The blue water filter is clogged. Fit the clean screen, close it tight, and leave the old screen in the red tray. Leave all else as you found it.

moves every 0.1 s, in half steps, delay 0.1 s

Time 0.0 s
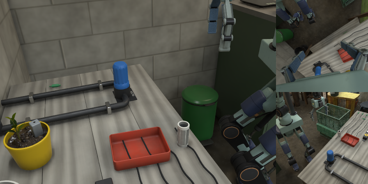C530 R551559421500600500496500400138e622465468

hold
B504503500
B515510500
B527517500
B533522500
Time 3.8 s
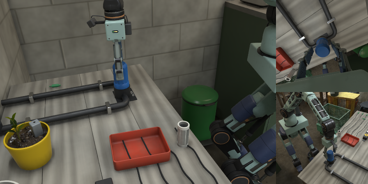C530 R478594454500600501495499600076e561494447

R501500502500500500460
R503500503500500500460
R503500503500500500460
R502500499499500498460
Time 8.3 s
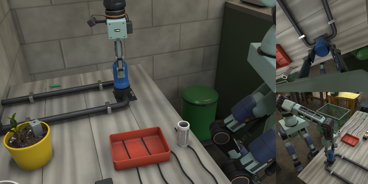C530 R478593454500600500488500599051e555500490

R500498500500500500513
hold
hold
hold
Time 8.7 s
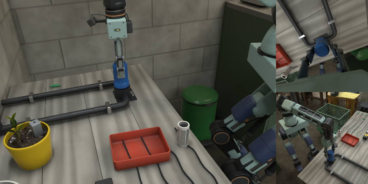C530 R478593454500600500488500599064e556500490

R500500500502506499500
R500500500502530499500
R499502498500558500500
R500500500500584500500e504492489
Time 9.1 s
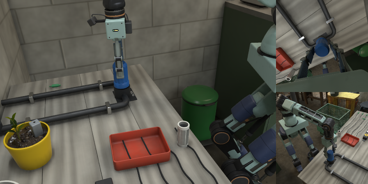C530 R478593454500600500510500600064e556499488

R500500500500602500500
R500500500500608500500
R500500500500610500500
R500500500500612500500
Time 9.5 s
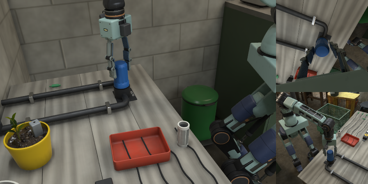C530 R478593454500600500577500563064e556496484

R500500500501612502500
R500500500501614502500
R502500499500612500500
R500500500500612500500
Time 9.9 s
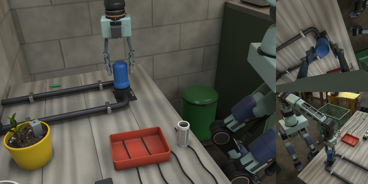C530 R478593454500600500599500485064e558493478

R500500500500612500500
R500500500500612500500
R501500502502610499500
R500500500502612499500
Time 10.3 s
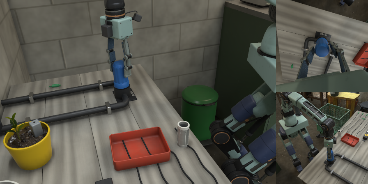C530 R478593454500600500555500416064e559492472

R500500500500610500500
R500500500500612500500
R500500500500612500500
R499500498500612500500
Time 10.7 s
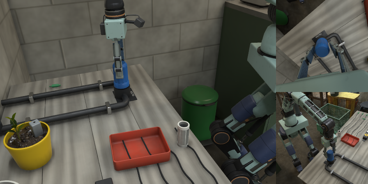C530 R478593454500600500475500403064e560491466

R500500500500612500500e503498482
R500500500500610500500
R500500500500612500500
R502500499502610499500
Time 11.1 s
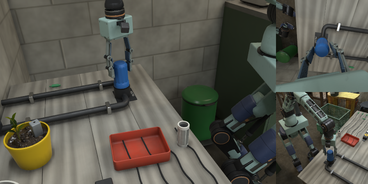C530 R478593454500600500417500444064e560491463

R500500500502612499500
R500500500500612500500
R500500500500612500500
R500500500502610499500
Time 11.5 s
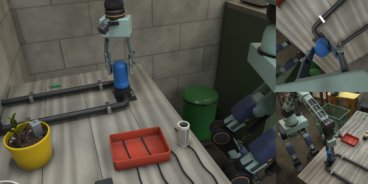C530 R478593454500600499406500534064e561491455

R500502500502610499500
R500502500502612499500
R500500500502610499500
R500500500501592502500
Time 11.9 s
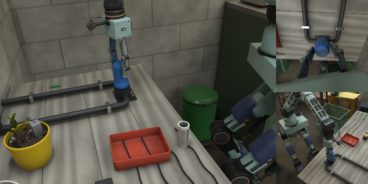C530 R478593454501600500461500592064e561493449

R500500500501574502500
R500500500500542500500
hold
hold
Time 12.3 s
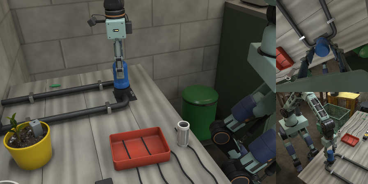C530 R478593454500600500495500600064e561493447

hold
R500500500500500500460
R500500500500500500460
R500500500500500500460
R500500500500500500460
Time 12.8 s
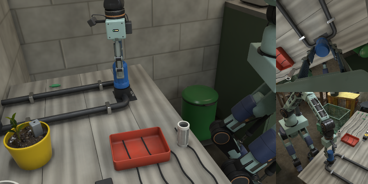C530 R478593454500600500495500600052e561493447

R500500500500500500490
R500500500500500500490
R500500500500484500490
R500500500500456500500
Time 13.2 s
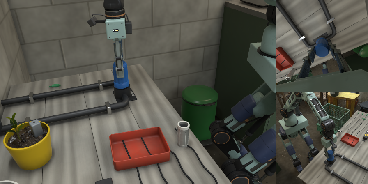C530 R478593454500600500494500600052e561493447

R500500500500428500500
R502500499500406500500
R502500499500392500500
R502498499500388500500
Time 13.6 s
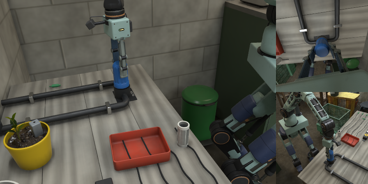C530 R478593454500600500440500580052e561492451

R502498499498388501500
R502498499498388501500
R502498499500388500500
R502498499500388500500
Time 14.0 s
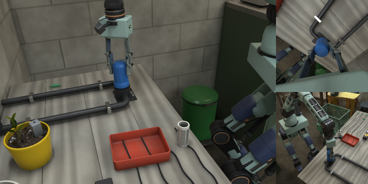C530 R478593454500600500400500510052e561491457

R502498499497388500500
R502498499497388500500
R502498499499390498500
R502498499500388500500e497500534
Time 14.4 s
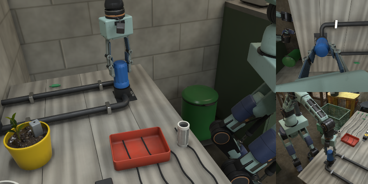C530 R478593454500600500426500433052e560491463

R502498499500388500500
R502498499499388498500
R502498499499388498500
R502498499499388498500
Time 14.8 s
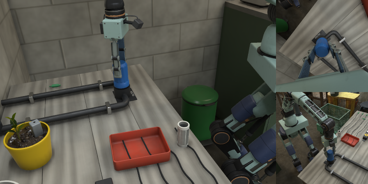C530 R478593454500600500500500400052e559491469

R502498499499390498500
R502498499499388498500
R503498500499388498500
R503498500499390498500
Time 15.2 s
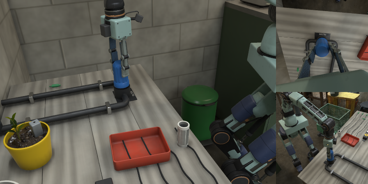C530 R478593454500600501574501433052e559492475

R503498500499388498500
R500498500499388498500
R500498500499388498500
R500498500499388498500
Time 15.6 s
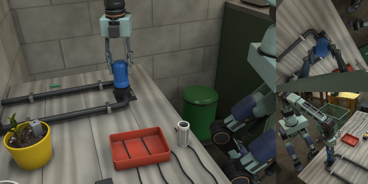C530 R478593454499600501599501510052e558494480

R500498500499390498500
R500498500500390497500
R500498500500388497500e490522532
R500500500500388497500
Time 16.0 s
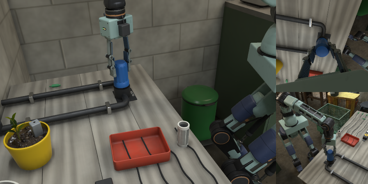C530 R478592454499600500560500580052e556497486

R500500500499396498500
R500500500500416500500
R500500500500442500500
hold
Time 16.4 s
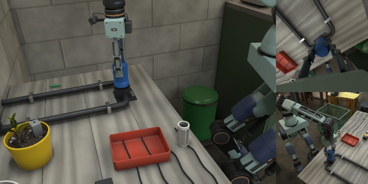C530 R478592454500600500495500600052e555500490

R500500500500494500500
hold
hold
R500500500500500500512
hold
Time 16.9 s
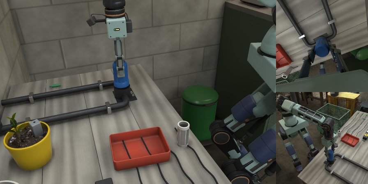C530 R478592454500600500488500599052e555500491

hold
hold
R500500500500516500500
R500500500500542500500
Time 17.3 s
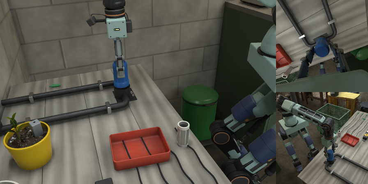C530 R478592454500600500489500599064e555500490

R500500500500572500500
R502500499500596500500
R500500500500608500500
R500500500500610500500
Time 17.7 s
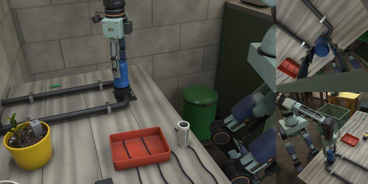C530 R478593454500600500546500589064e556497486

R500500500500610500500
R500500500502612499500
R500500500502612499500
R500500500500612500500
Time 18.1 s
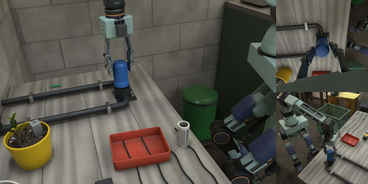C530 R478592454501600500597500526064e557494480

R500498500501610502500
R500498500501612502500
R500500497500612500500e504494479
R500500500500612500500
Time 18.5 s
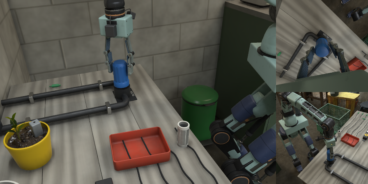C530 R478592454500600500584500446064e559492474

R500502500500610500500
R500500500500610500500
R501500502500610500500
R500500500500610500500
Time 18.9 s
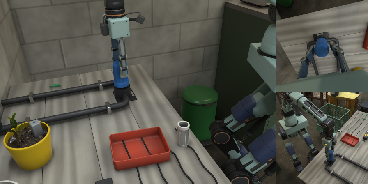C530 R478592454500600500526500404064e559491470

R502500499500612500500
R500500500500612500500
R500500500500610500500
R500500500502612499500
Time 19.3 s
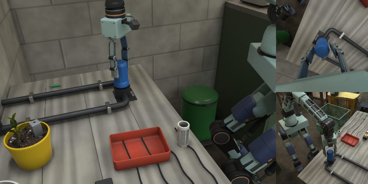C530 R478592454499600500438500421064e560490463

R500500500502612499500
R500500500500612500500
R500500500500610500500
R500500500500612500500
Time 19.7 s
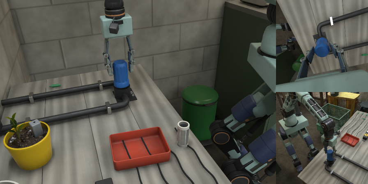C530 R478592454500600500402500483064e561491458

R500500500500612500500
R500500500500610500500
R500500500502610499500
R500502500502610499500
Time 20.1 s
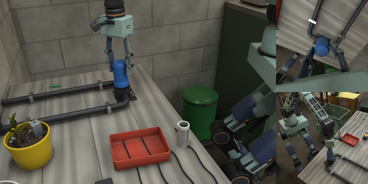C530 R478592454500600500427500569064e561492451

R500500500500602500500
R500500500500586500500e500504487
R500500500500558500500
R500500500500526500500
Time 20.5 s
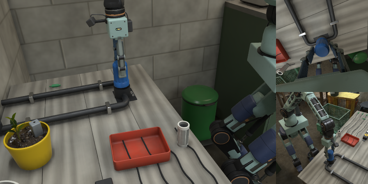C530 R478592454500600500489500599064e561493448

hold
hold
R500500500502498499460
R500500500500500500460
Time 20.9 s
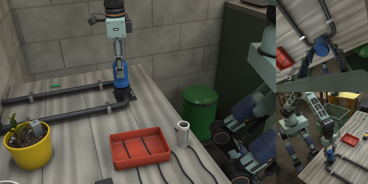C530 R478592454500600500495500600064e561493447

R500500500500500500460
R500500500500500500460
R500500500500500500490
R500500500500500500490
